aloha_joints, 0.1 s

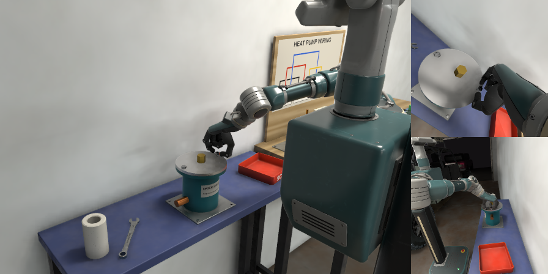R joints 102 58 -108 126 53 -64 73, 504 -138 931, 4 1 -100, 99 11 4, 11, tips 18 28 106, 17 65 108, 7 43 74, -10 40 66, -21 39 59. Torso joints 643. Camera -198 606 1407, 66 -65 -38, -69 -72 2
[1.789, 1.018, -1.891, 2.205, 0.925, -1.111, 1.271, 0.11, 0.018, 0.028, 0.106, 0.017, 0.065, 0.108, 0.007, 0.043, 0.074, -0.010, 0.040, 0.066, -0.021, 0.039, 0.059, 0.643]

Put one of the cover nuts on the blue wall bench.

[1.775, 0.841, -1.862, 2.190, 0.923, -1.517, 1.796, 0.11, 0.018, 0.028, 0.106, 0.017, 0.065, 0.108, 0.007, 0.043, 0.074, -0.010, 0.041, 0.065, -0.021, 0.039, 0.060, 0.640]
